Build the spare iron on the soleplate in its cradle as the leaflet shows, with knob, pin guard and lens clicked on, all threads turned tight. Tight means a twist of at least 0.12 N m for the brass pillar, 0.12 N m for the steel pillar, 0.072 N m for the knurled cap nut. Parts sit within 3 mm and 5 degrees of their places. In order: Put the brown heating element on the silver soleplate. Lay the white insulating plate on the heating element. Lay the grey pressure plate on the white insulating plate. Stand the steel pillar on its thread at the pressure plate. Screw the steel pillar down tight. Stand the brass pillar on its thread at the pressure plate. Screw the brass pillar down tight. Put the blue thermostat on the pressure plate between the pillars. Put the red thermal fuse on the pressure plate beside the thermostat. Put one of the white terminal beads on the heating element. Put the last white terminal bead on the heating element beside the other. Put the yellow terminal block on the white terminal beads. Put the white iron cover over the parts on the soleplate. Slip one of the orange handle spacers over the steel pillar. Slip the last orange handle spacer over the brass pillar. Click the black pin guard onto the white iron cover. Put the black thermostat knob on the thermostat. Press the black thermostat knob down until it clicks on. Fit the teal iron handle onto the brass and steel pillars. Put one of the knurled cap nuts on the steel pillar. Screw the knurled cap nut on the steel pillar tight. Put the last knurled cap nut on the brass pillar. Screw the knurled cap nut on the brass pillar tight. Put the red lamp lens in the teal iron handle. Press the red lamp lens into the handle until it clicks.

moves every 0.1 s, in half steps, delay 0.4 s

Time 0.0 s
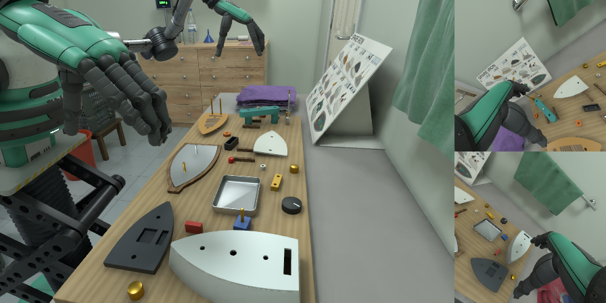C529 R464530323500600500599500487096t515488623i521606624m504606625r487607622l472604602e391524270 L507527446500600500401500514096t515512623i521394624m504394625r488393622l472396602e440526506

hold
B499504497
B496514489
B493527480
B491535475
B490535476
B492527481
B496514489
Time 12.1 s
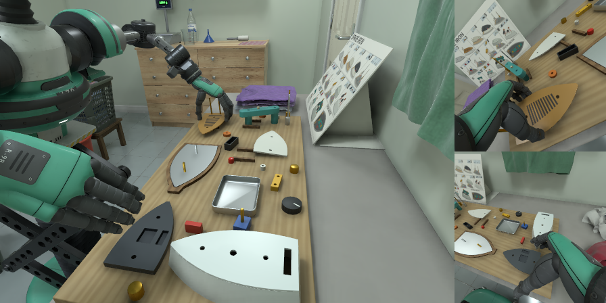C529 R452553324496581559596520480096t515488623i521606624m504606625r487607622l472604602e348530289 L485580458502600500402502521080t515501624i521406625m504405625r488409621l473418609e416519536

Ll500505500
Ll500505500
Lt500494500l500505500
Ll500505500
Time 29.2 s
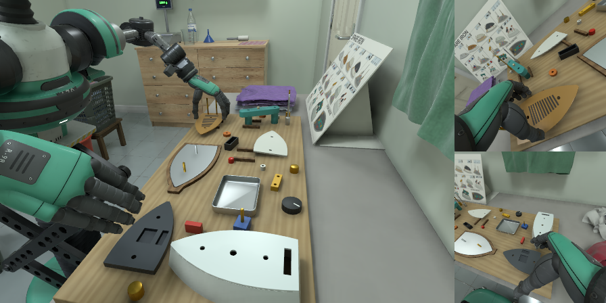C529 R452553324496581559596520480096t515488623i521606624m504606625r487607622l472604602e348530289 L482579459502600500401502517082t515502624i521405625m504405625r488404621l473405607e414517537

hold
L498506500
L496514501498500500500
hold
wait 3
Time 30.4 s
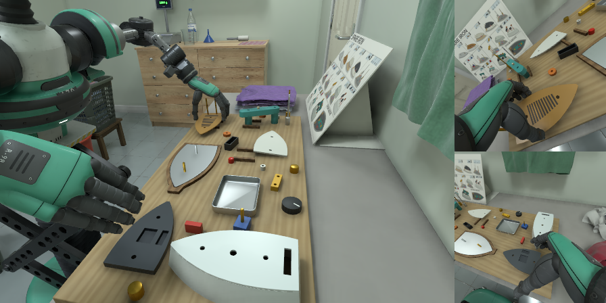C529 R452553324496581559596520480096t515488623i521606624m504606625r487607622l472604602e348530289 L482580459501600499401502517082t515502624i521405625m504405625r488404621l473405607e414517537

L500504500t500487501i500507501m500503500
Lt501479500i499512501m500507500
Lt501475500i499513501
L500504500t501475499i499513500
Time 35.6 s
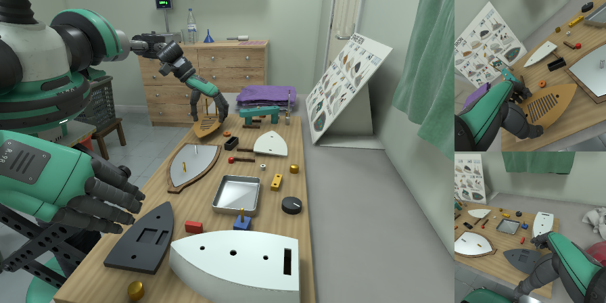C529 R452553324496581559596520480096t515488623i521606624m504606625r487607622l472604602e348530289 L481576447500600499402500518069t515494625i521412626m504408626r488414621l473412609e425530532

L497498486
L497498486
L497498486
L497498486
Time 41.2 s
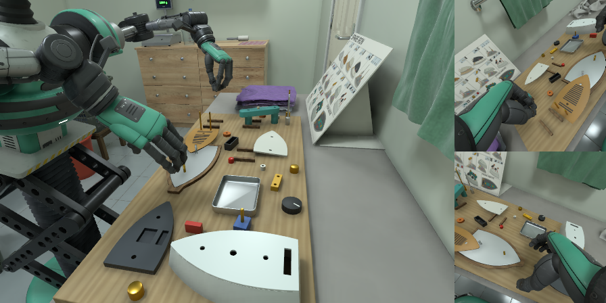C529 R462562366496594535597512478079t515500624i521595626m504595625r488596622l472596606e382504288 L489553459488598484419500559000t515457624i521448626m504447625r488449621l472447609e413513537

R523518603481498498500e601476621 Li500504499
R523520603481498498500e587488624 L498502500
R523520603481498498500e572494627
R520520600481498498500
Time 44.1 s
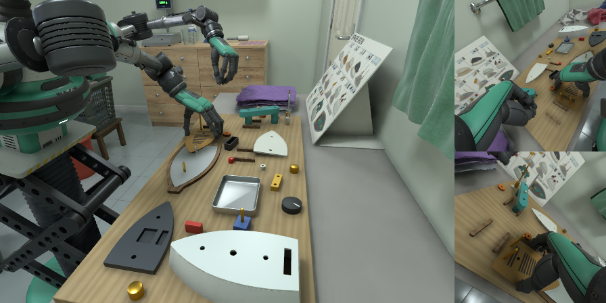C529 R477582431500600494599499483081t515498624i521595626m504594625r488595622l472594607e442508357 L492552467483597482426500567000t514458624i522448626m504447625r487449621l472447609e412512537

R498504500t500506500i500495500m500495500r500495500l500495500
Rt500506500i500495500m500495500r500495500l500495500
Rt501502500i500495500m500499500r500495500l500495500
Ri500495500r500495500l500495500
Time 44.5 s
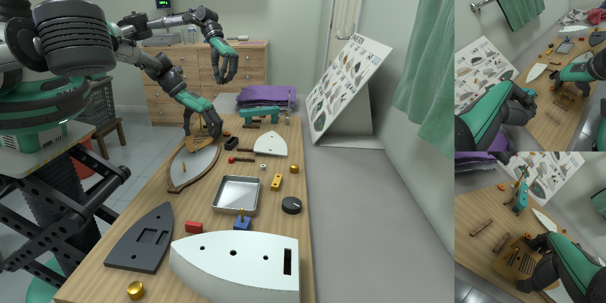C529 R477582431500600494599499483074t515501624i521590625m504590625r488589622l473582609e442508357 L492552467483597482426500567000t515457624i522448626m504447625r487449621l472447609e412512537

Rt501507501i500498500r500499500l500508500
Rt501516500i500494500m500497500
Rt501524499i500489500m500494500
Rt502526498i500488499
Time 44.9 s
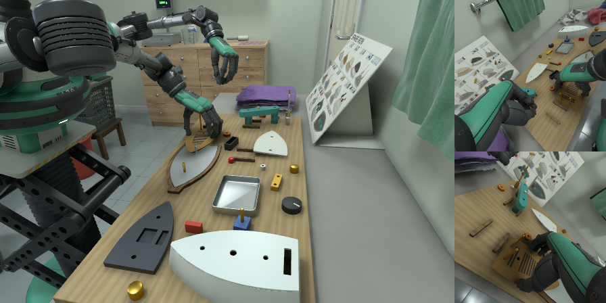C529 R477582431500600494599499483069t514503624i521586625m504588625r488582622l473576609e442508357 L492552467483597482426500567000t514457624i521448626m504447625r487449621l472447609e412512537

hold
hold
hold
hold
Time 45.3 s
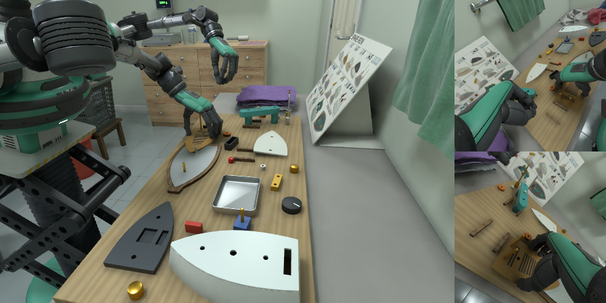C529 R477582431500600494599499483069t514504624i521587626m504589625r488581622l473584609e442508357 L492552467483597482426500567000t514457624i521448626m504447625r487449621l472447609e412512537

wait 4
R500502498
R500498498e501510496
R500494498e502518491
R500490500e502518491
hold
hold
hold
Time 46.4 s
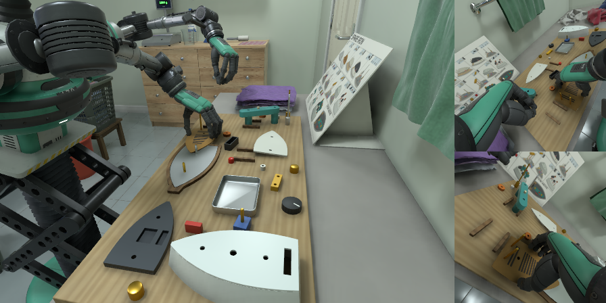C529 R477582431500600493599499483069t514504624i521587625m504590626r488581622l473584609e443509357 L492552467483597482426500567000t514457624i521448626m504447625r487449621l472447609e412512537

hold
R500492498
R500484498e501508494
R500472500e501514494
R500460498e501516487
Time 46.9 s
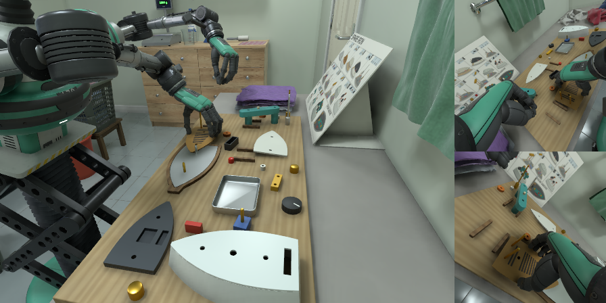C529 R477581431500600494599499483069t514505624i521588625m504590626r488581622l473584609e443511355 L492552467483597482426500567000t514457624i521448626m504447625r487449621l472447609e412512537

R499448486e498496482
R495446468500502500500e495482466
R494460438502504500500e488480439
R492484410502504500500e482492410
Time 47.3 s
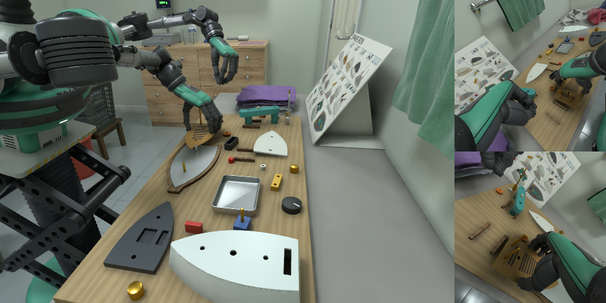C529 R477577431500600494599499483069t514505624i521588625m504590626r488581622l473584609e443513354 L492552467483597482426500567000t514457624i521448626m504447625r487449621l472447609e412512537

R491494397504504499500
R492498399
R491506416502504500500
R494516436
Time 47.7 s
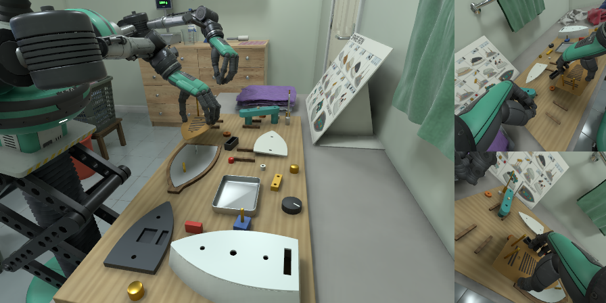C529 R476568422500600494598499481069t514505624i521588625m504590626r488581622l473584609e442511346 L492552467483597481426500567000t514457624i521448626m504447625r487449621l472447609e412512537

R496526462
R499528486
R500518498
R500506500
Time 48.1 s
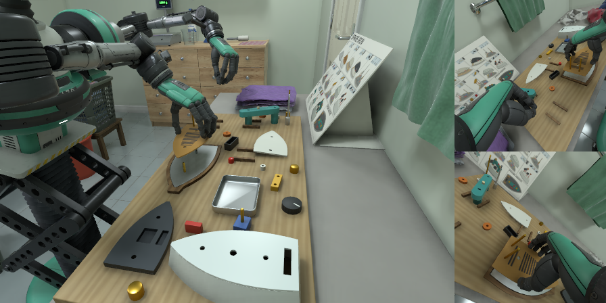C529 R474568402501600497598498479069t514505624i521588625m504590626r488581622l473584609e435511326 L492552467483597482426500567000t514457624i521448626m504447625r487449621l472447609e412512537

hold
hold
R498500498500502500500
R497502497
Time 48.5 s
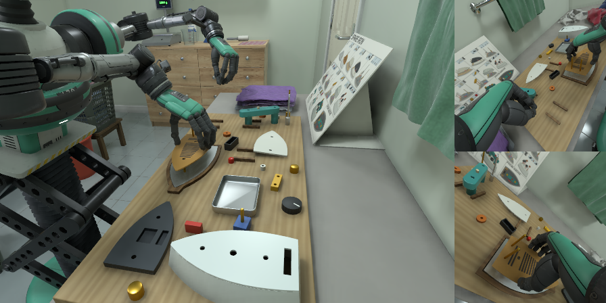C529 R474573399501600497598499479069t514505624i521588625m504590626r488581622l473584609e433513321 L492552467483597482426500567000t514457624i521448626m504447625r487449621l472447609e412512537

R500502498500502500500
R500502500
R500504500
R498504500
R498506500
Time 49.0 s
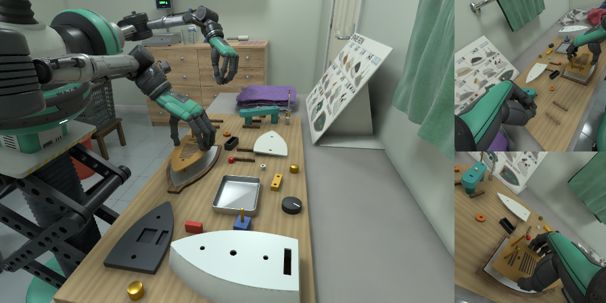C529 R474574398501600497597499478069t514505624i521588625m504590626r488581622l473584609e433513321 L492552467483597482426500567000t514457624i521448626m504447625r487449621l472447609e412512537

R498506500
R500506498
R500504498
R500502500
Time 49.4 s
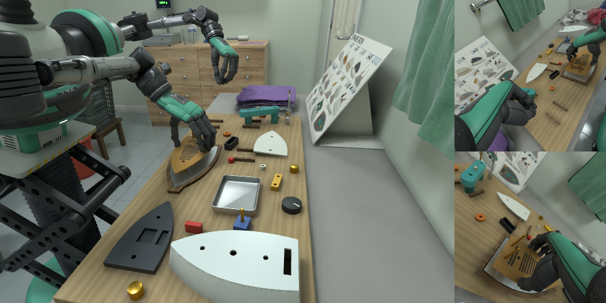C529 R474575398501600497597499477069t514505624i521588625m504590626r488581622l473584609e433513322 L492552467483597482426500567000t514457624i521448626m504447625r487449621l472447609e412512537

hold
hold
hold
R500510500
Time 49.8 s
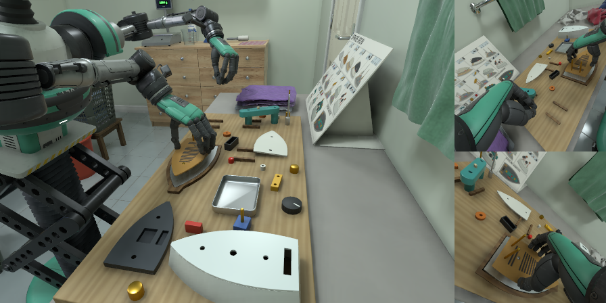C529 R474576398501600497597499477069t514505624i521588625m504590626r488581622l473584609e433514322 L492552467483597482426500567000t514457624i521448626m504447625r487449621l472447609e412512537

R500520500
R500524500
R500518500
R498510498
hold
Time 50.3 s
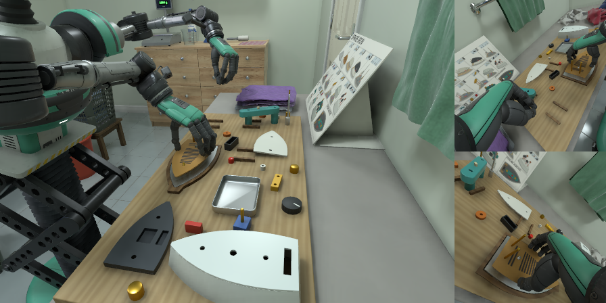C529 R474577398501600497597499477069t514505624i521588625m504590626r488581622l473584609e433515322 L492552467483597482426500567000t514457624i521448626m504447625r487449621l472447609e412512537

hold
R500500500
Rm500492499
Rt502517500i500492500m500495499r500504500l500503500
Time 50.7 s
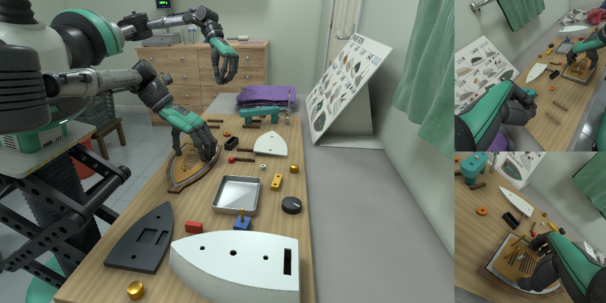C529 R474581398501600497597499477069t514505624i521588625m504590626r488581622l473584609e434516322 L492552467483597482426500567000t514457624i521448626m504447625r487449621l472447609e412512537

R500498500t501503501i500501501m500502500r500511500l500508499
R500496500t501493500i500508500m500506499r500514500l500510498
R500496500t501491500i500509500m500506500r500512500l500510497
R500496500t501489500r500506500
R500492500t500496500i500502500
R500486500
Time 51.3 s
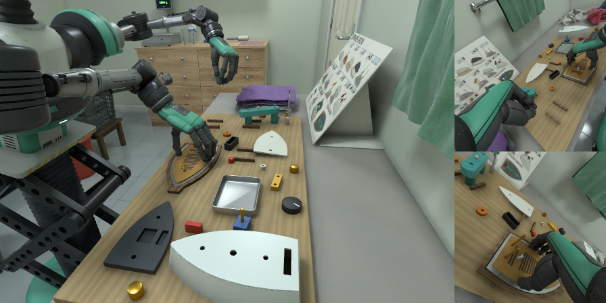C529 R474581398501600497597499477069t514506625i521589626m504591626r488588622l472590609e434516322 L492552467483597482426500567000t514457624i521448626m504447625r487449621l472447609e412512537

R498482500
R498486500
hold
hold
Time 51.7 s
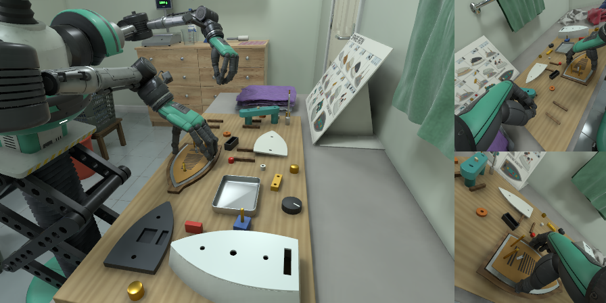C529 R474580398501600497597499477086t515496625i521597625m504596626r488597622l472597606e434516322 L492552467483597482426500567000t514457624i521448626m504447625r487449621l472447609e412512537

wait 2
Rt500498500i500503500m500502500r500493500l500499501
Rt500495499i501506500m501505500r500466491l502480504
Rt500492499i502508499m502508500r502447469l506452493
Rt500493499i502506499m502508500r502454451l507443467
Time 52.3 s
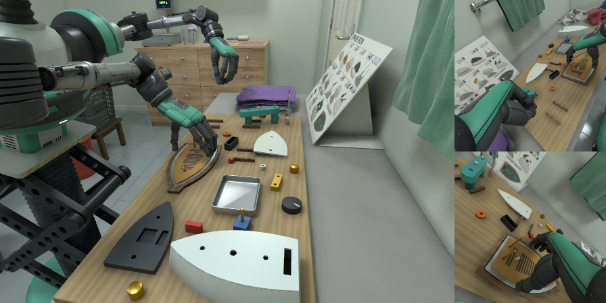C529 R474577398501600497597499477085t515497625i521596626m504596626r488597622l472597606e433515322 L492552467483597482426500567000t514457624i521448626m504447625r487449621l472447609e412512537

Rr502477457l504463454
Rr501495476l501488462
Rt500499500l500502481
Rr500500498l501501496
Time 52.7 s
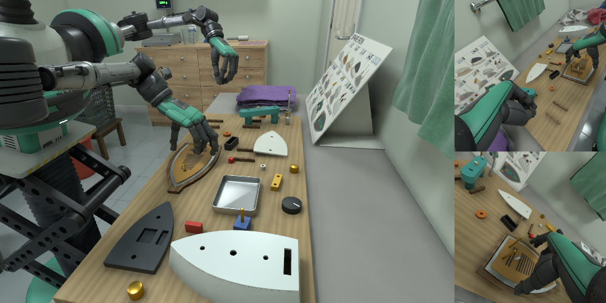C529 R474577398501600497597499477096t515491624i523604625m505603626r488552604l476562607e433515322 L492552467483597482426500567000t514457624i521448626m504447625r487449621l472447609e412512537

Rr500500498l501500498
R500490500t500509501i500493501m500495499r500500497l500500498
R502472502t500512501m500490499
R513454503500500502500t500507501i500493501m500489500
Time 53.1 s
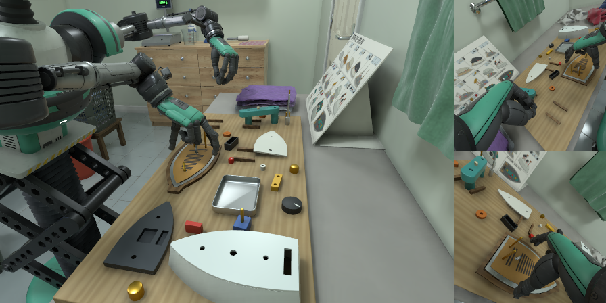C529 R474577398501600497597499477096t515488623i523606624m506606626r490540570l478539561e433515322 L492552467483597482426500567000t514457624i521448626m504447625r487449621l472447609e412512537

R528444506t500503501i500495500m500494501r500500499
R550446513501498504500i500495500m500496501
R577464522501498504500
R596482528501498504500t500500499
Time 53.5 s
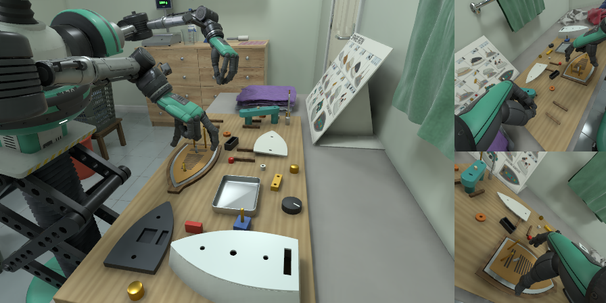C529 R474574399500600497597499477089t515495624i523599625m506599625r490540567l478539559e433514322 L492552467483597482426500567000t514457624i521448626m504447625r487449621l472447609e412512537

R605494530501498504500t500502500
R605500530501500504500t500501500i500499500
R605500530501500504500t500510501i500495500m500495499r500500498l501500499
R603504528501498504500t500502500i500501500m500500499r500501500l501500500
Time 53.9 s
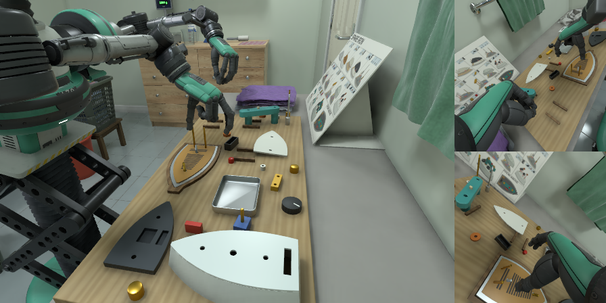C529 R487564402498600497598502478082t515497625i523593625m506594626r490540566l478539559e435510326 L492552467483597482426500567000t514457624i521448626m504447625r487449621l472447609e412512537

R600514527500498502500t500507501i500497501m500496500r500500499
R585528524500500502500t500497499i500503500m500503500r500500501l500500501
R561546517t500497499
R535554509500500500500
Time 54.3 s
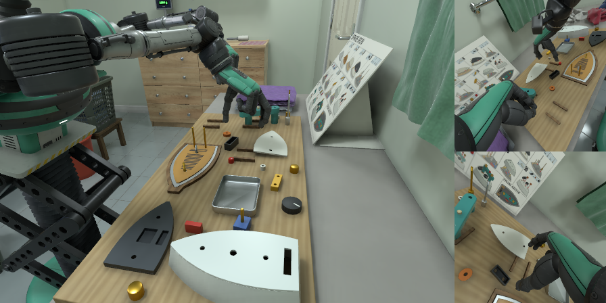C529 R510564409493600497598506479074t515502625i523591625m506591625r490540565l479539559e441511341 L492552467483597482426499567000t514457624i521448626m504447625r487449621l472447609e412512537

R517548502
R506532501
R502514500
hold
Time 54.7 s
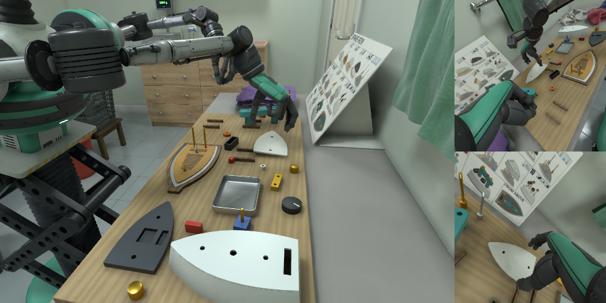C529 R526571414490599497597509479077t515501625i523593626m506593625r490540566l479539559e443516359 L492552467483597482426500567000t514457624i521448626m504447625r487449621l472447609e412512537

hold
R500514500
R500526500500498500500e500522500
R498528502e500526500
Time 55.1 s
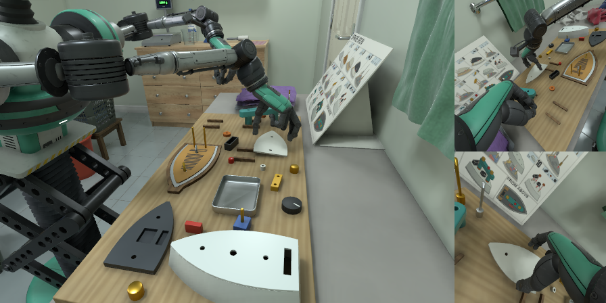C529 R527576414490599497597509480079t515500624i523594626m506594625r490540566l479539560e443520363 L492552467483597482426500567000t514457624i521448626m504447625r487449621l472447609e412512537

R500520500e498520500
R500510500
hold
hold
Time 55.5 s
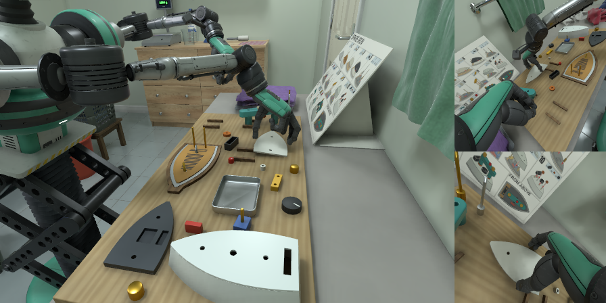C529 R527580414490599497598509480079t515500624i523594626m506594625r490540566l479539560e443522363 L492552467483597482426500567000t514457624i521448626m504447625r487449621l472447609e412512537

Rt500501500
Rt500504500i500498500
Rt500506500i500496500
R498502500t500506500i500496500
